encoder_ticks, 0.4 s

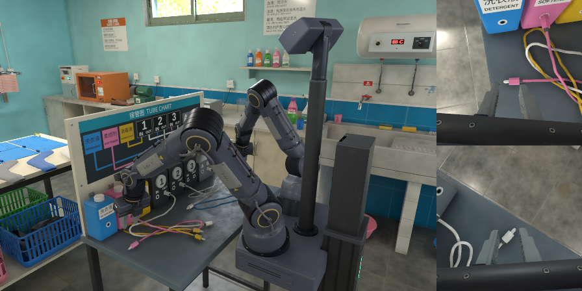R joints -50 44 -81 116 27 27 14, 437 -357 111, 24 -32 -92, -80 -60 0, 30. L joints 50 19 33 106 -27 36 -19, 474 366 116, 36 -9 -93, -24 -97 0, 30. Torso joints 515. Base. Camera -293 976 691, 52 -80 -31, -84 -54 -1
1482,2552,1128,3371,2350,2352,2210,30,2617,2268,2426,3251,1735,2453,1831,30,515,0,0,2048

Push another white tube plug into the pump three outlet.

1454,2801,1048,3272,2443,2582,2594,30,2838,2235,2515,3249,1860,2504,1516,30,516,0,0,2048
